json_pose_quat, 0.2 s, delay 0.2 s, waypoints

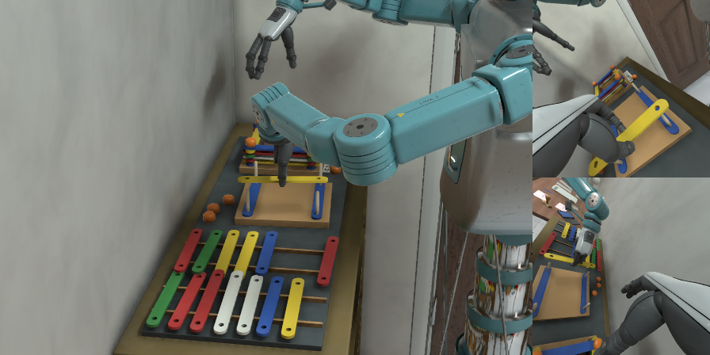R 524 -211 282, 1 0 -100, 64 77 0, 96, tips 15 -12 123, 21 106 124, 4 106 125. L 480 32 121, 0 0 -100, -7 100 0, 8, tips 15 -30 124, 15 -62 125, 7 -44 63. Base. Camera 317 1619 834, 11 -91 -41, -99 -12 -1
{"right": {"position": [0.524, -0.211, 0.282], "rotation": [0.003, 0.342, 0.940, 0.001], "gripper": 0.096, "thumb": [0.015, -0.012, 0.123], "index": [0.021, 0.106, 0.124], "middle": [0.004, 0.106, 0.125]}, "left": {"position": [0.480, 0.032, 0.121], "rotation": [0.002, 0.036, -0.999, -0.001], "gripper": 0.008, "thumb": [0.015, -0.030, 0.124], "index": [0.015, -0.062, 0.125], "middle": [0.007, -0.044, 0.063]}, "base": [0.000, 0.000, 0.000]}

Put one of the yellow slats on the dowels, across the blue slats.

{"right": {"rotation": [0.002, 0.346, 0.938, 0.001]}, "left": {"position": [0.482, 0.023, 0.120], "rotation": [0.002, 0.016, -1.000, 0.000], "gripper": 0.000, "thumb": [0.016, -0.044, 0.120], "index": [0.017, -0.048, 0.121], "middle": [0.006, -0.044, 0.063]}, "base": [0.000, 0.000, 0.001]}
